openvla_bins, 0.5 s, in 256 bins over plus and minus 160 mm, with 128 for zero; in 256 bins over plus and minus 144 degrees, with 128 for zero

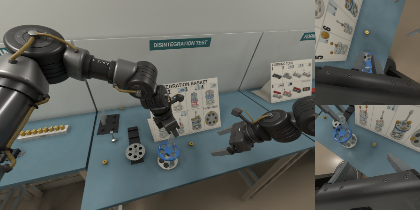R 248 152 532, -52 44 73, 54 -50 68, 110. L 71 112 551, 39 66 65, 33 55 -76, 24. Base. Camera 585, 0 -80 -59

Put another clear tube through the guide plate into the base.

128 128 128 128 128 128 255 128 132 131 128 128 128 0 128 128 128
